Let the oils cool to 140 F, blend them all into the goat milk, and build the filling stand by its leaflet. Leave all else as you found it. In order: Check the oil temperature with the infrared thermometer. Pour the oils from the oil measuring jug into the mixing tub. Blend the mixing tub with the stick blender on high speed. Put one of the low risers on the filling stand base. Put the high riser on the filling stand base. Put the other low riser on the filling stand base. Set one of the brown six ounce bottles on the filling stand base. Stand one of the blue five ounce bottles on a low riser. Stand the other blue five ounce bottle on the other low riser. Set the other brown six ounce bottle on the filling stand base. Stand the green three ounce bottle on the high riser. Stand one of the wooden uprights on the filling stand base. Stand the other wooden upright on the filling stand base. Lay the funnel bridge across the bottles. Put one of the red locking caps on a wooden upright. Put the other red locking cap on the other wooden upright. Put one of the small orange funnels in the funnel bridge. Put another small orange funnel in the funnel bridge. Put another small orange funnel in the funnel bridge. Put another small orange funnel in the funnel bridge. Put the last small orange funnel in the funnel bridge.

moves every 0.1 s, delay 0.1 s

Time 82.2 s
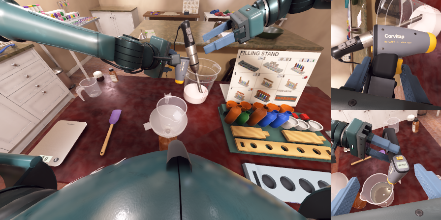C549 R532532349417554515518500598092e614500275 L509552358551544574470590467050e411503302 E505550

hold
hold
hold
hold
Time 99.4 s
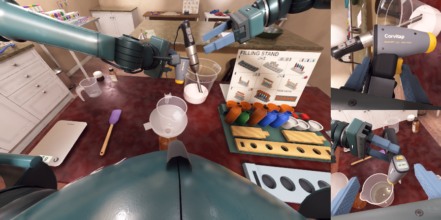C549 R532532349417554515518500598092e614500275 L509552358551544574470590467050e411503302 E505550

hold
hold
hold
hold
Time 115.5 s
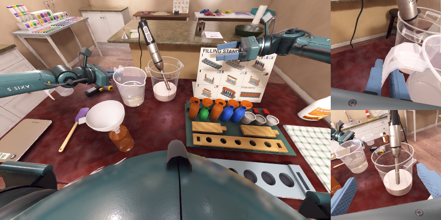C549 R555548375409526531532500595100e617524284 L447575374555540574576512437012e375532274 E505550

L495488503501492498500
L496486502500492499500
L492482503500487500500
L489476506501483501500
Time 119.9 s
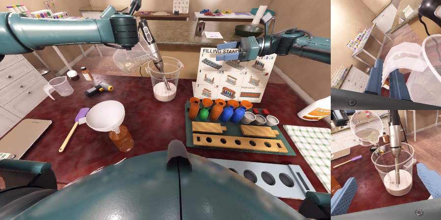C549 R555548375408526530532500595100e618525284 L455530384459517590552585508012e407517306 E505550

L511494501500500507500e513488503
L511494500499500507500e514488503
L512494500499500507500e514488502
L512494501499501507500e515488502
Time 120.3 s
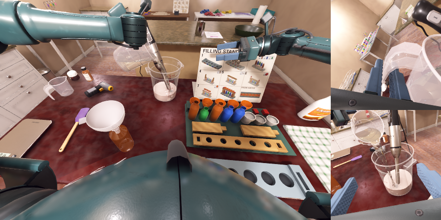C549 R555548375408526530532500595100e618525284 L459528385457513589542590507012e413512307 E505550

L512494501499501508500e515489502
L512494501500500508500e516487501
L513494500500500508500e518487501
L513494500499500509500e518488501
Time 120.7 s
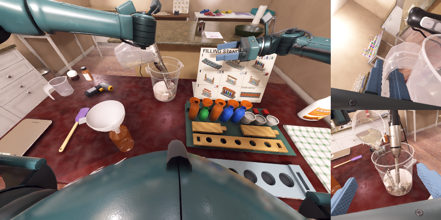C549 R555548375408526531532500595100e618525284 L465526385456509589531595506012e419507308 E505550

L513494501499500509500e517489500
L513495501499500509500e518490500
L514494501499500509500e518490499
L514495501499500509500e517492500
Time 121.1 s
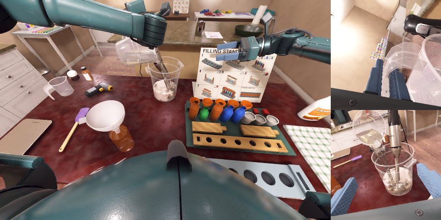C549 R555548375408526531532500595100e618525284 L470524386455504589517598504012e427502308 E505550

L514496501499500509500
L514497501499501509500
L514498502499501509500
L514498502499500509500
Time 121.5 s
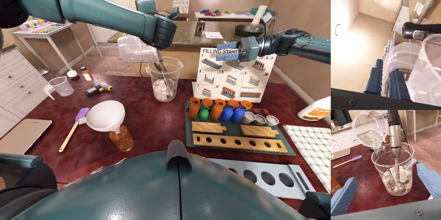C549 R555548375408526531532500595100e618525284 L476522386455499589504600502012e434500309 E505550

L515498501499500509500
L517498501498500510500
L518498502498500511500
L519498502499500512500
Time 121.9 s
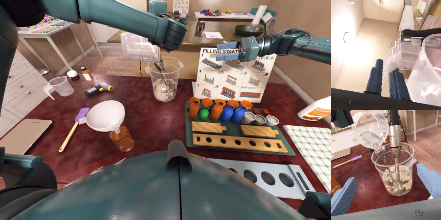C549 R555548375408526531532500595100e618525284 L483522387455495589489599500012e442499310 E505550

L520498502499500512500
L521498502498500512500
L521499502498501512500
L518500502499501511500
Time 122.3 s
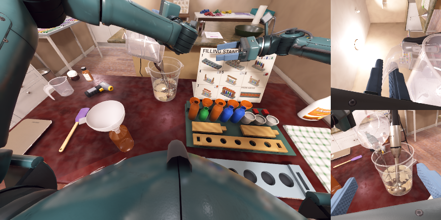C549 R555548375408526531532500595100e618525284 L492521388456489589471596498012e451500310 E505550

L515500502499500509500
L510500501499500507500
L506500500500500504500
hold
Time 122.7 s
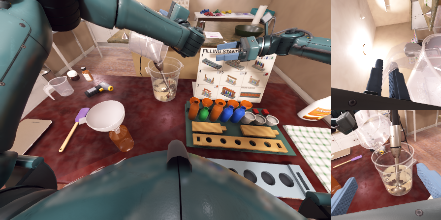C549 R555548375408526531532500595100e617525284 L498521389458485590459591497012e458501309 E505550

hold
hold
L500500500
hold
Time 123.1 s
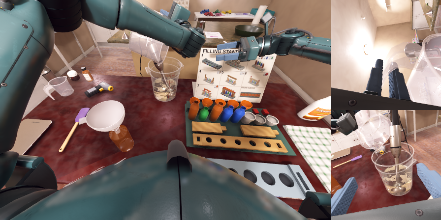C549 R555548375408526531532500595100e618525284 L498521389458484589459591497012e458501309 E505550

hold
L500500500500500501500
hold
hold
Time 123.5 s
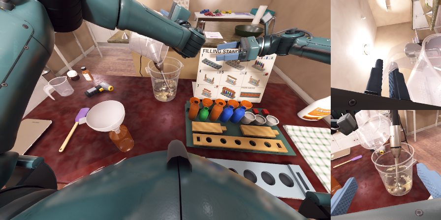C549 R555548375408526531532500595100e618525284 L498521389458484589459591497012e458501309 E505550

L500499500
hold
hold
hold
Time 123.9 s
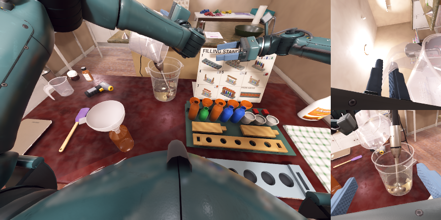C549 R555548375408526531532500595100e618525284 L498521389458484589459591497012e458501309 E505550

hold
hold
hold
hold
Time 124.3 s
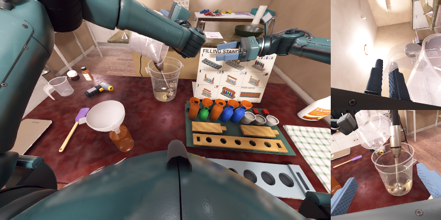C549 R555548375408526531532500595100e618525284 L498521389458484589459591497012e458501309 E505550

hold
hold
hold
hold
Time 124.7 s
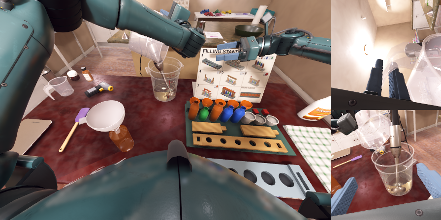C549 R555548375408526531532500595100e618525284 L498521389458484589459591497012e458501309 E505550

hold
hold
hold
hold
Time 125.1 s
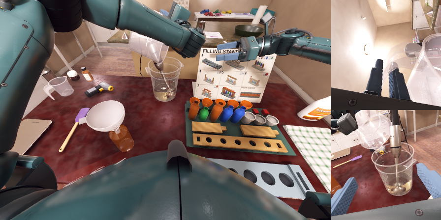C549 R555548375408526531532500595100e618525284 L498521389458484589459591497012e458501309 E505550

hold
hold
L500500501
hold
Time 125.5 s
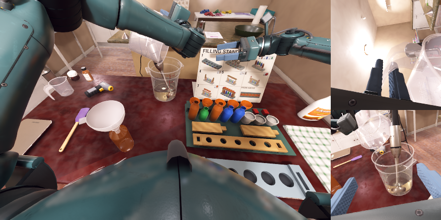C549 R555548375408526531532500595100e618525284 L498521389458484589459591497012e458501309 E505550

hold
hold
hold
hold
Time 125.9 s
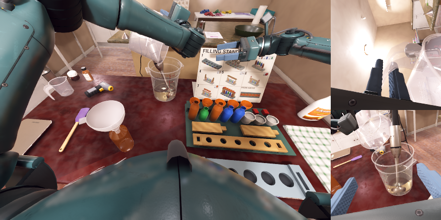C549 R555548375408526531532500595100e618525284 L498521389458484589459591497012e459501310 E505550

hold
hold
hold
hold
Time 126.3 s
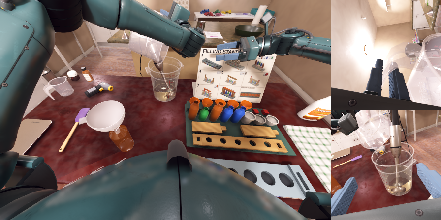C549 R555548375408526531532500595100e618525284 L498521389458484589459591497012e459501310 E505550

hold
hold
hold
Le495506504
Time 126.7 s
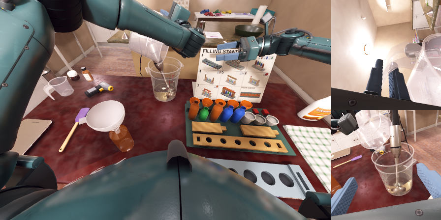C549 R555548375408526531532500595100e618525284 L498521389458484589459591497012e459501310 E505550

Le491511507
L497501500500500499500
L492499499500500496500
L485497498501500491500e486493498
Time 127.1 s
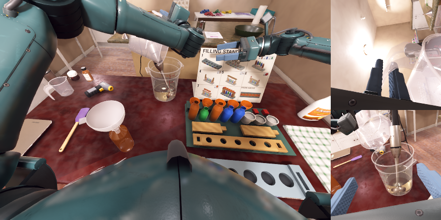C549 R555548375408526531532500595100e618525284 L497522389458485590460592497012e456504311 E505550

L475497497502500485500e478490497
L465499496502500480500
L457501496502499476500
L454504495503499473500e449507500
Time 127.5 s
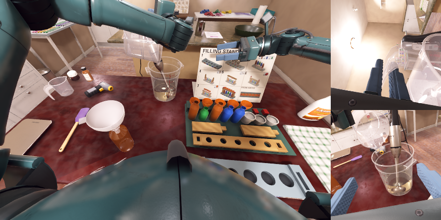C549 R555548375408526530532500595100e617525284 L485520388456494589484599499012e446501311 E505550

L454508495503500472500
L454512495503500472500
L454514495503499472500
L454516495503499472500
